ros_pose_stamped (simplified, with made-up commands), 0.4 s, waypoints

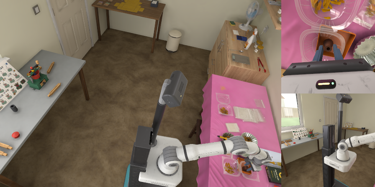R 721 130 26, 0 0 -100, -20 98 0, 31. Base. Camera -161 -471 1441, -4 64 -77, 99 15 7
pose: {position: {x: 0.7209, y: 0.1301, z: 0.0260}, orientation: {x: 0.098, y: -0.995, z: 0.000, w: 0.001}}
gripper: {position: 0.0310}
base: {forward: 0.0000, left: 0.0000, turn_left: 0.000}

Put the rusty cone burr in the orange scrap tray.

pose: {position: {x: 0.7209, y: 0.1301, z: 0.0510}, orientation: {x: 0.099, y: -0.995, z: 0.000, w: 0.001}}
base: {forward: -0.0010, left: -0.0001, turn_left: 0.001}
